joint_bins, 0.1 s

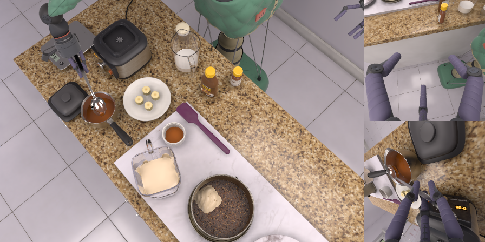R joints 113 27 23 57 41 63 120, -89 -799 123, 45 -14 -88, -87 -30 -39, 23. L joints 3 33 15 95 38 55 76, 507 19 199, -13 -77 -62, -94 -10 32, 102. Torso joints 362. Camera 685 -893 1223, -30 21 -93, 67 74 -5

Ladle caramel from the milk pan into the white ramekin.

125 129 128 128 123 124 133 1 128 128 128 128 128 128 128 255 128
